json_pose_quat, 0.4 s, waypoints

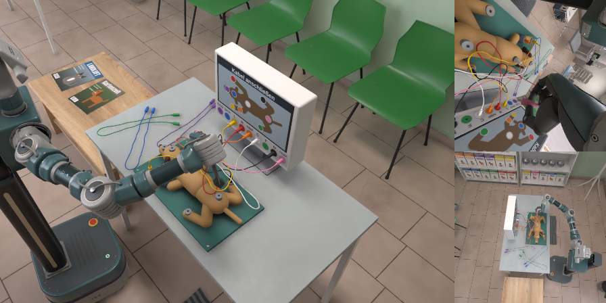R 563 -424 287, 78 44 -44, -62 62 -48, 2, tips 17 33 107, 19 56 108, 7 45 63, -10 43 56, -22 42 51. Base. Camera 146 -1198 1209, 35 58 -74, 86 -51 0
{"arm": {"position": [0.563, -0.424, 0.287], "rotation": [0.528, -0.433, 0.730, -0.012], "gripper": 0.002, "thumb": [0.017, 0.033, 0.107], "index": [0.019, 0.056, 0.108], "middle": [0.007, 0.045, 0.063], "ring": [-0.010, 0.043, 0.056], "little": [-0.022, 0.042, 0.051]}, "base": [0.000, 0.000, 0.000]}

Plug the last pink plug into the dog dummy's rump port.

{"arm": {"position": [0.555, -0.473, 0.250], "rotation": [0.496, -0.259, 0.824, 0.090], "gripper": 0.000, "thumb": [0.018, 0.041, 0.103], "index": [0.020, 0.049, 0.104], "ring": [-0.011, 0.043, 0.055], "little": [-0.021, 0.041, 0.051]}}
